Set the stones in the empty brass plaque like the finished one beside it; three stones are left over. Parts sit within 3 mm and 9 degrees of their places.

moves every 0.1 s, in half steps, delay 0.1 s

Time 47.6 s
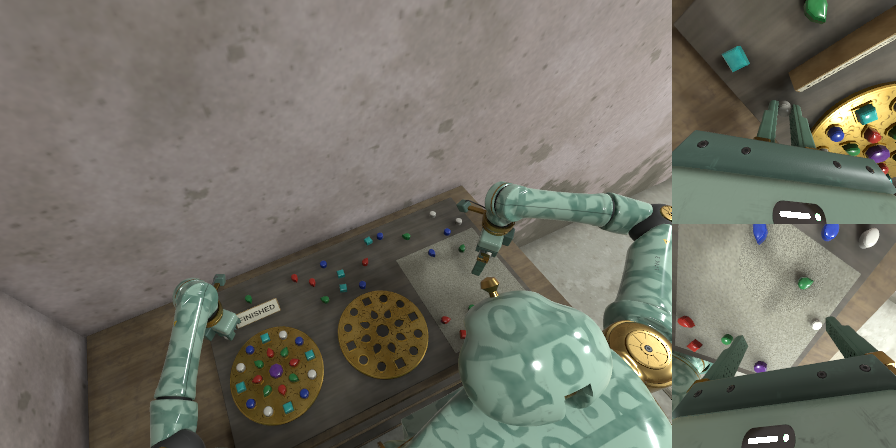C553 R582712380500600500544500590106e653661362 L415727335500600500593500464018e423675263

R497498532500506500460 L528464501
R497500541500506500465 L557472502
R496504548500506500500 L583476501
R496506548 L598478502
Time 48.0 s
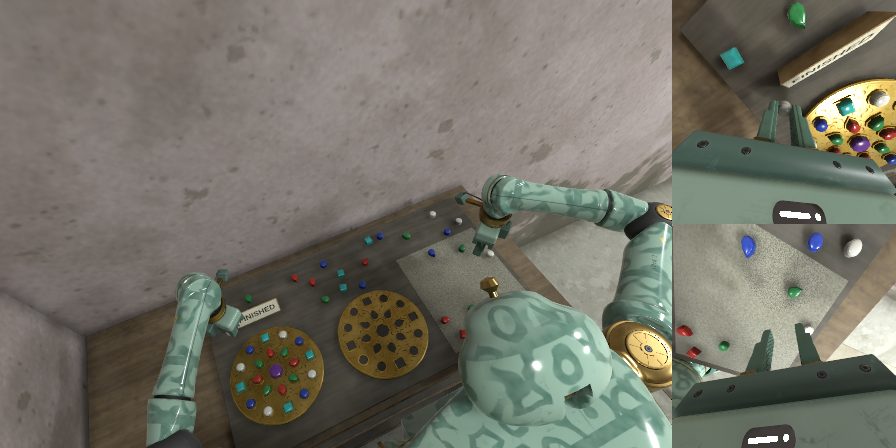C553 R582712387500600499548500588031e650661364 L422720335500600500593500464018e423672263

R496508548501504501500 L605484504
R496508548501506501500 L609492505
R494510549501506501500 L610496504
R493510548501506499500 L609498502
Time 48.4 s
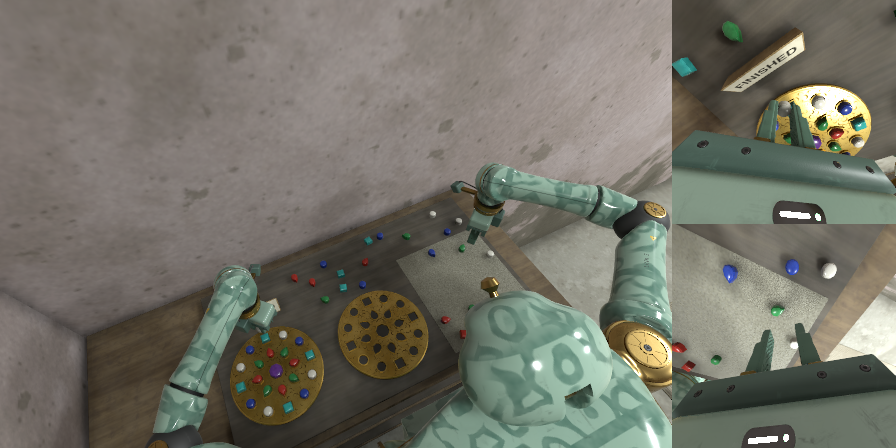C553 R581714397500600499551501586031e646662366 L444718336500600500593501464018e424671268

R496512548501506499500 L609496502
R497512547500506500500 L609496502
R497512547501504501500 L607496504
R494512546501504501500 L605498504
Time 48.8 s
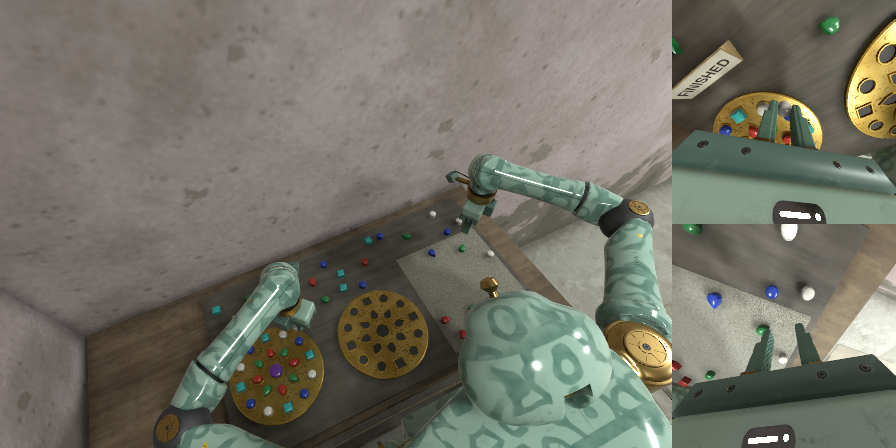C553 R580717408500600499554501584031e640664369 L467717336500600500593500464018e427669279

R494514544503506500500 L602498503
R496516542501506499500 L598500502
R496516534500506500500 L582502500
R496512523501504501500 L558506501
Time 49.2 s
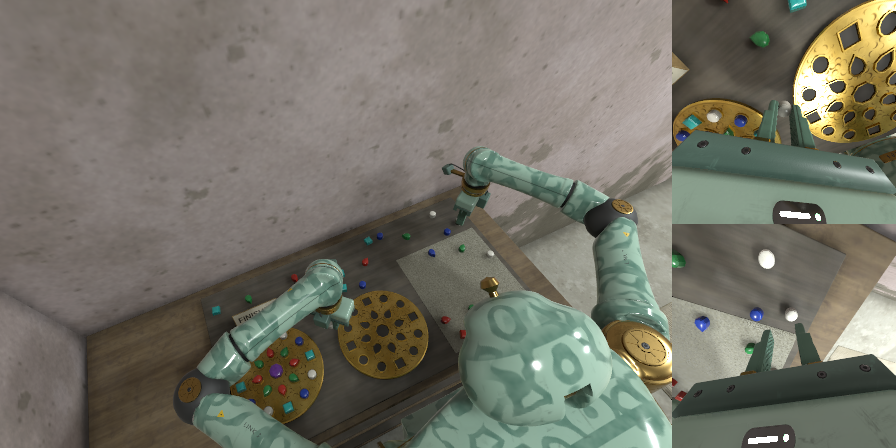C553 R579720416501600500557500582031e635665371 L485717337500600500593500464018e432668289

R498506510 L531504501
hold
hold
R501500499500502500500
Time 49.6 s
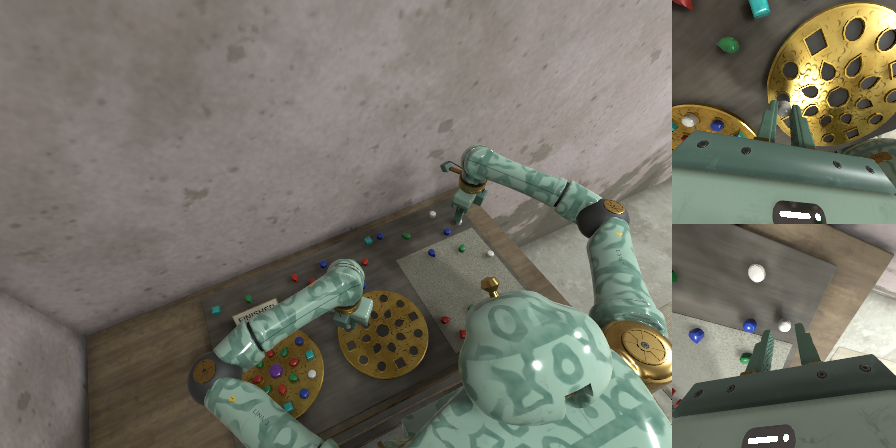C553 R579722419500600500558500581031e633666371 L493718337500600500593500464018e435668294

R501500499
hold
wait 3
R499496499
hold
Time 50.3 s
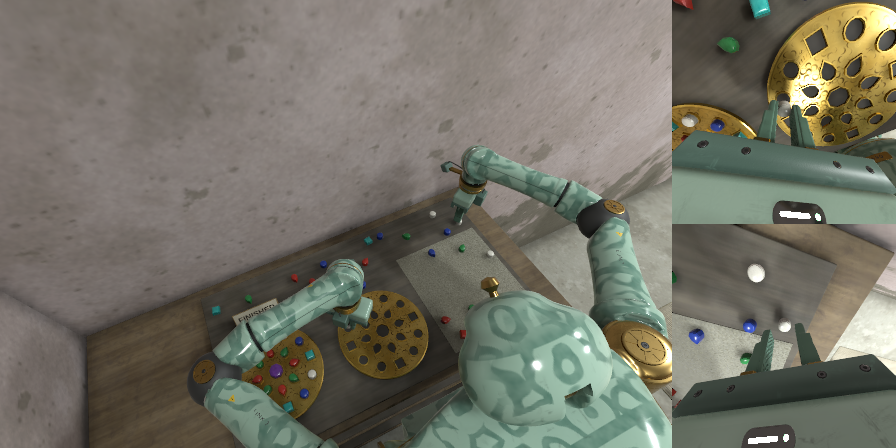C553 R579722419500600500559500581031e633666371 L493718337500600500593500464018e435668294

hold
hold
L500504500
R501500499 L500508500
R504506499 L500516500e501520499
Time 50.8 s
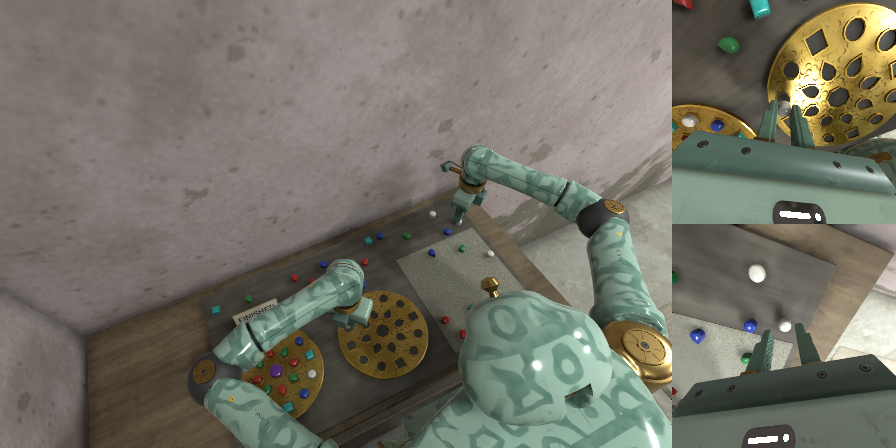C553 R579721419500600500559500581031e633666371 L493719337500600500593500464018e435669294

R504514499 L500522500
R501522499 L500522497
R501524499 L500520497
R501522499 L500514500
